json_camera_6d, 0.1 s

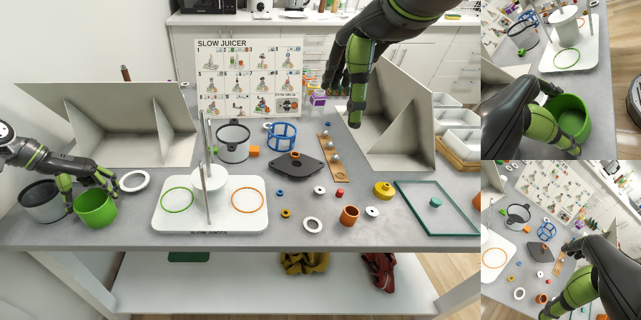R 149 -92 353, 0 75 66, 0 -66 75, 96, tips 15 -12 123, 21 106 124, 4 106 125, -13 107 122, -28 104 102. L -358 97 574, 13 87 47, -87 33 -37, 86, tips 15 4 125, 23 -96 127, 6 -97 125, -10 -40 67, -21 -39 60. Base. Head 0 41. Camera 1336, 0 -75 -66
{"right": {"position": [0.149, -0.092, 0.353], "rotation": [-1.000, -0.002, 0.001, 0.002, -0.658, 0.753], "gripper": 0.096, "thumb": [0.015, -0.012, 0.123], "index": [0.021, 0.106, 0.124], "middle": [0.004, 0.106, 0.125], "ring": [-0.013, 0.107, 0.122], "little": [-0.028, 0.104, 0.102]}, "left": {"position": [-0.358, 0.097, 0.574], "rotation": [0.481, 0.362, -0.798, -0.867, 0.328, -0.374], "gripper": 0.086, "thumb": [0.015, 0.004, 0.125], "index": [0.023, -0.096, 0.127], "middle": [0.006, -0.097, 0.125], "ring": [-0.010, -0.040, 0.067], "little": [-0.021, -0.039, 0.060]}, "base": [0.000, 0.000, 0.000], "head": [0.000, 0.719]}

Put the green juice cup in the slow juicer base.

{"right": {"position": [0.149, -0.092, 0.353], "rotation": [-1.000, -0.002, 0.001, 0.002, -0.659, 0.752], "gripper": 0.096, "thumb": [0.015, -0.012, 0.123], "index": [0.021, 0.106, 0.124], "middle": [0.004, 0.106, 0.125], "ring": [-0.013, 0.107, 0.122], "little": [-0.028, 0.104, 0.102]}, "left": {"position": [-0.358, 0.097, 0.574], "rotation": [0.481, 0.362, -0.798, -0.867, 0.327, -0.374], "gripper": 0.090, "thumb": [0.015, 0.008, 0.124], "index": [0.024, -0.103, 0.125], "middle": [0.006, -0.092, 0.125], "ring": [-0.010, -0.040, 0.066], "little": [-0.021, -0.039, 0.059]}, "base": [0.000, 0.000, 0.000], "head": [0.000, 0.719]}
